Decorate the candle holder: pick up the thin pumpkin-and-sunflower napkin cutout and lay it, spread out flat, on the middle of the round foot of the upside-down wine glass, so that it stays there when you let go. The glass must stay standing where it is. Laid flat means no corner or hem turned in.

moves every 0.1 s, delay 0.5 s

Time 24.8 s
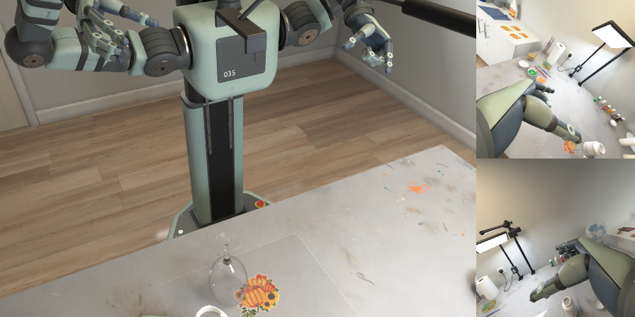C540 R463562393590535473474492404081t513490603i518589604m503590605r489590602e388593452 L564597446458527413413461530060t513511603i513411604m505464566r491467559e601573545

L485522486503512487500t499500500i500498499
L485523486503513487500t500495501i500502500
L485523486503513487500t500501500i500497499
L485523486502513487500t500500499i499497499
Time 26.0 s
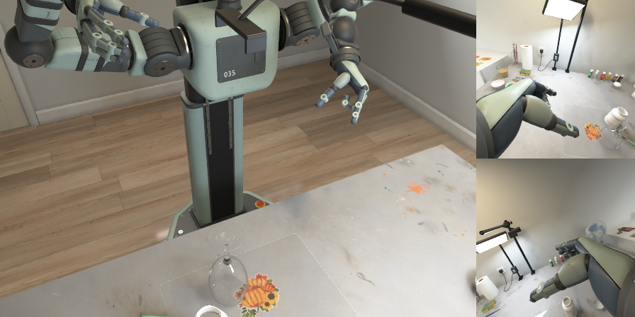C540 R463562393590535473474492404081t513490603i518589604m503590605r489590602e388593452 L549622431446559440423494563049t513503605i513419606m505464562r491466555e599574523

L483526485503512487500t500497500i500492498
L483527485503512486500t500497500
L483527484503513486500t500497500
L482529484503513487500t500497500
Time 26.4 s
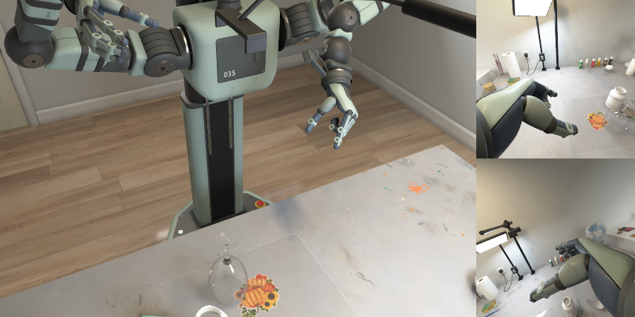C540 R462562393590535473474492404081t513490603i518589604m503590605r489590602e388593452 L542633424449572453436504576044t513500605i513423607m505464562r491466555e596576512

L482531484502513487500t500497500
L482532484502512487500
L482533483503512487500t500498500
L481534483503512487500t500498500
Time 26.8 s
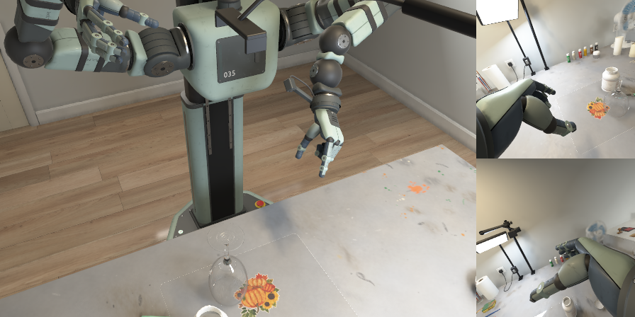C540 R462562393590535473474492404081t513490603i518589604m503590605r489590602e388593452 L535645416457584467453511588043t513496605i513415605m505464562r491466555e590579499

L481536483503512487500
L480538483503513486500t500498500e467524475
L481536483502512487500
L482535484502511488500
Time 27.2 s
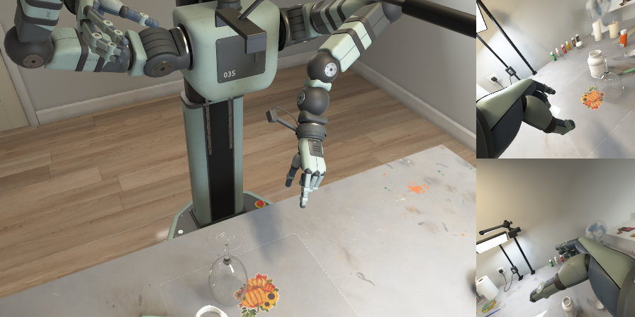C540 R463562393590535473474492404081t513490603i518589604m503590605r489590602e388593452 L527659409469593479473513595041t513493605i513415605m505464562r491466555e581584487

L485530487502510490500
R501499502 L487523490502508492500t500499500
L492513494501505495500
hold
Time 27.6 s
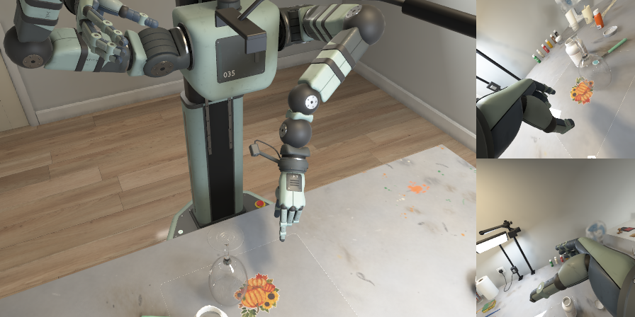C540 R462562393590535473474492404081t513490603i518589604m503590605r489590602e388593452 L519676401486598489494511599039t513491605i513415605m505464562r491466555e567592475

L501500501
L501499501499500500500t500499500
Lt500501500i500504501
Lt500504500i500501500
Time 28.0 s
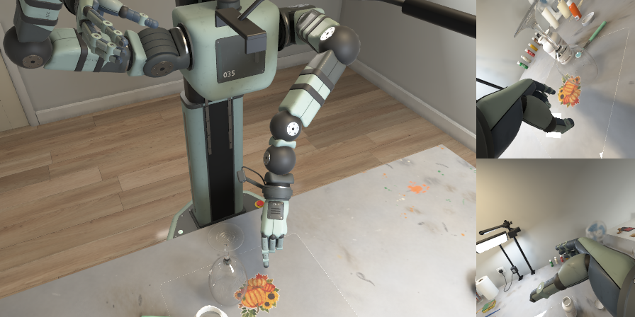C540 R462562393590535473474492404081t513490603i518589604m503590605r489590602e388593452 L513688395498600494509507599038t513490605i513415605m505464562r491466555e554601469

Lt500501500i500503500
L501499502t500499500i500505500
Li500508500
Li500510500
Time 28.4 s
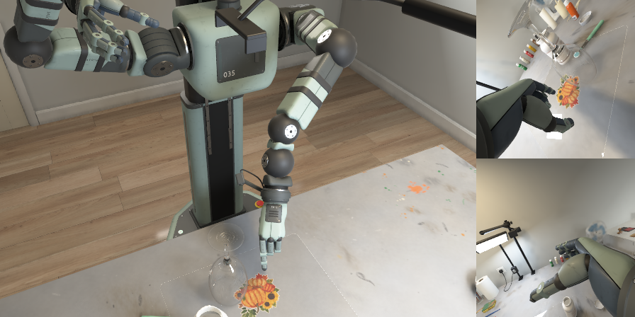C540 R463562393590535473474492404081t513490603i518589604m503590605r489590602e388593452 L512689395499600493510507599037t513490605i513415605m505464562r491466555e552602468

Lt500499500i500510500
Lt500499500i500511500
Lt500498500i500504500
Lt500497500i500504500
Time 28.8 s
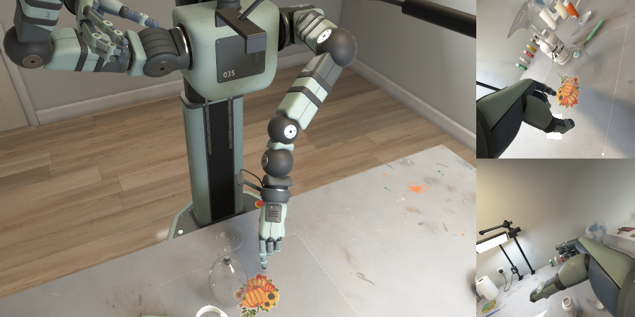C540 R462562393590535473474492404081t513490603i518589604m503590605r489590602e388593452 L512689395499600493510507599036t513491605i513421606m505464562r491466555e552602468

Lt500497500
Lt500499500i500504500
L500502499501500500500i500501500
L499507495504500499500t500498500
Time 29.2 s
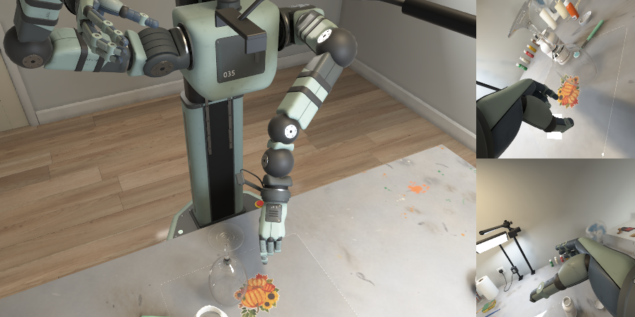C540 R463562393590535473474492404081t513490603i518589604m503590605r489590602e388593452 L512689395499600493510507599028t513489605i513434606m505464562r491466555e552602468

L499513492507500499500
L498515490508500499500
L498514490507500499500
L499512493506500499500
L499510496
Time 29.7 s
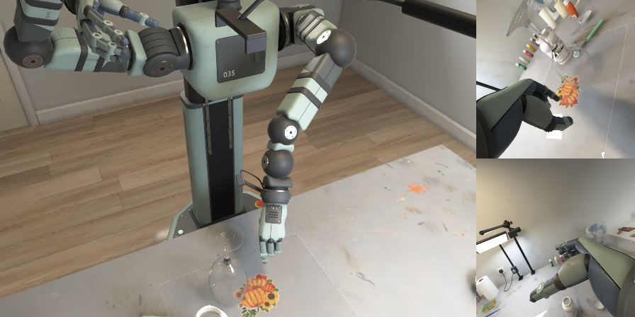C540 R463562393590535473474492404081t513490603i518589604m503590605r489590602e388593452 L512690394499600494510506599024t513487605i513437606m505464562r491466555e552603468

L500508499501500500500
L500507501
L500508501
L501507501
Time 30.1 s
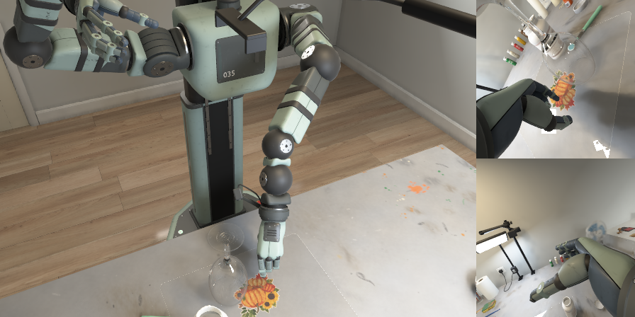C540 R462562393590535473474492404081t513490603i518589604m503590605r489590602e388593452 L512696390501600506510494599022t513485605i513436606m505464562r491466555e544611466

hold
L501502503501500500500
Li499499500
hold
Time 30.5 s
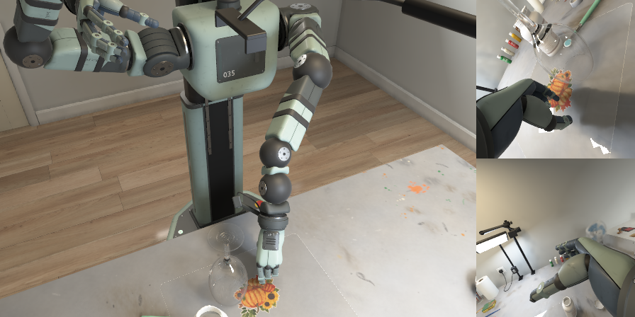C540 R463562393590535473474492404081t513490603i518589604m503590605r489590602e388593452 L511700389501600508510492599022t513485605i513436606m505464562r491466555e540616466

L503502503
L507502504
L512502505
L516502506i500499500
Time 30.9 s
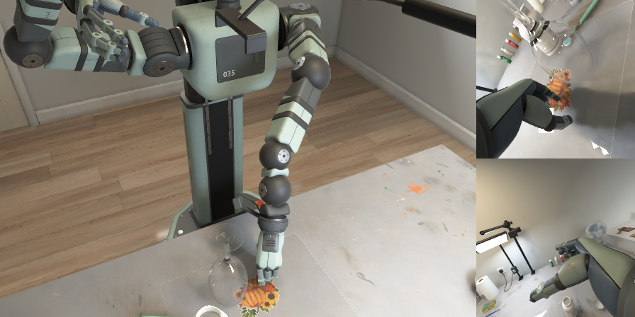C540 R462562394590535473474492404081t513490603i518589604m503590605r489590602e388593452 L511701389500600508510492599022t513485605i513437605m505464562r491466555e540617466

L517502507
L517502506
L514502505
L508502504
Li499500500
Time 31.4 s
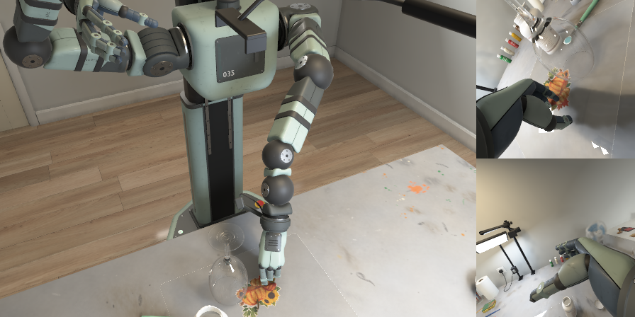C540 R462562393590535473474492404081t513490603i518589604m503590605r489590602e388593452 L514701389500600508510492599022t513485605i513436605m505464562r491466555e543616466

L502502503
hold
hold
hold
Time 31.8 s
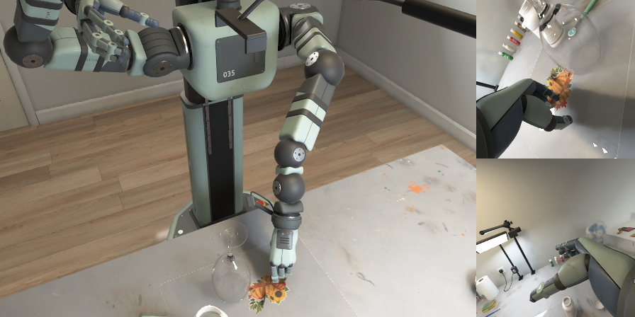C540 R463562393590535473474492404081t513490603i518589604m503590605r489590602e388593452 L519701391500600508510492599022t513485605i513436605m505464562r491466555e547614466

hold
hold
hold
hold
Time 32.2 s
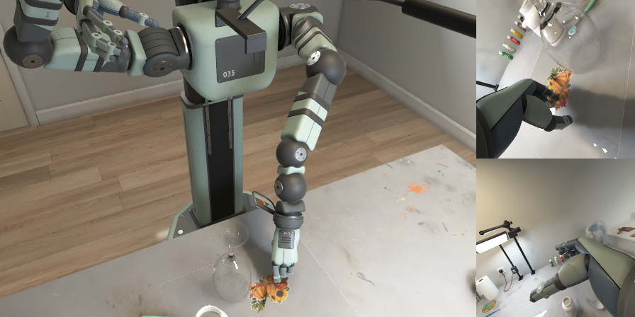C540 R462562393590535473474492404081t513490603i518589604m503590605r489590602e388593452 L520701391500600508510492599022t513485605i512436605m505464562r491466555e548614466

L502502498
L503502494
L503502492
L503501491
L503501490
L503501491i500496501
L503501493500500499500
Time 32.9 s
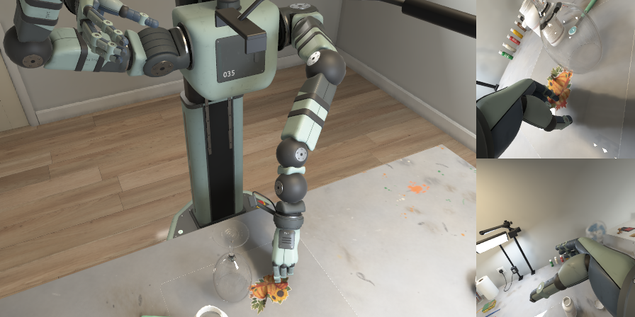C540 R462562393590535473474492404081t513490603i518589604m503590605r489590602e388593452 L520701390500600508510492599022t513485605i513437605m505464562r491466555e547615466

L504501495i499495501
L502501498i499495501
hold
hold
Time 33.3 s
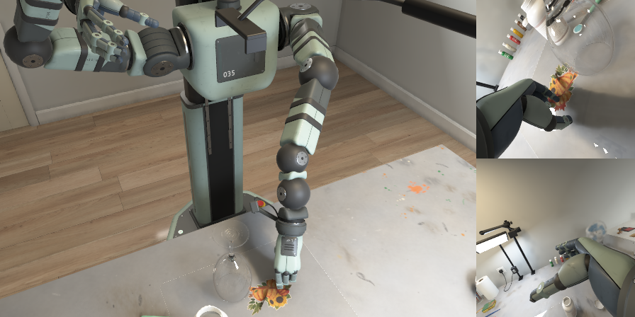C540 R463562393590535473474492404081t513490603i518589604m503590605r489590602e388593452 L521701386500600509510492599021t513485605i513439605m505464562r491466555e543619466

Li499495500
L502502503
L506502507e510499501
L511502513
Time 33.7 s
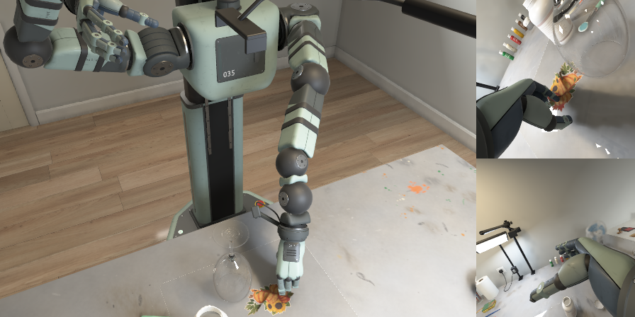C540 R462562393590535473474492404081t513490603i518589604m503590605r489590602e388593452 L522701382501600508510492599022t513485605i513437605m505464562r491466555e540623466

L517502520501500500500
L519502526
L517503532i501503500
L512503538i501504500
L504502541i501506500
